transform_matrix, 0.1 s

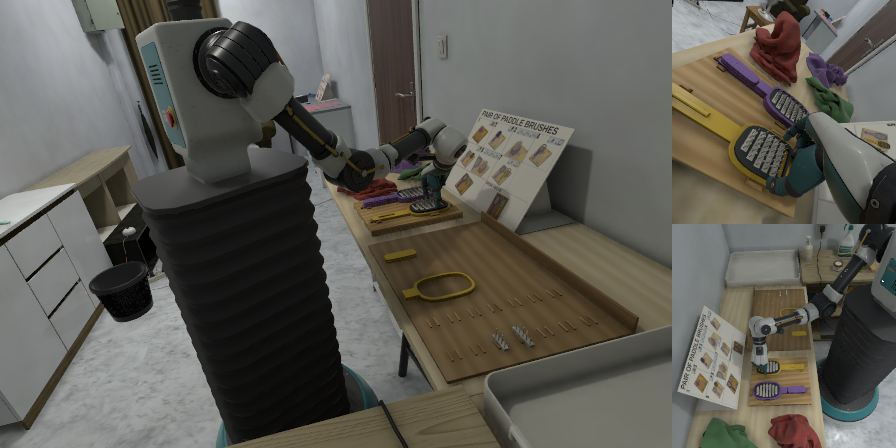R 563 -112 56, 1 0 -100, 42 91 0, 42, tips 15 8 124, 15 86 126, 6 43 74, -10 41 64, -21 39 60. Base. Camera -270 -858 525, 48 77 -42, 80 -58 -14
matrix: -0.908 0.418 0.007 0.563 0.418 0.908 -0.005 -0.112 -0.008 -0.001 -1.000 0.056; gripper: 0.042; thumb: 0.015 0.008 0.124; index: 0.015 0.086 0.126; middle: 0.006 0.043 0.074; ring: -0.010 0.041 0.064; little: -0.021 0.039 0.060
base: 0.000 0.000 0.000

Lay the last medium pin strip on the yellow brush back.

matrix: -0.908 0.419 0.007 0.563 0.419 0.908 -0.005 -0.113 -0.008 -0.001 -1.000 0.058; ring: -0.010 0.041 0.066
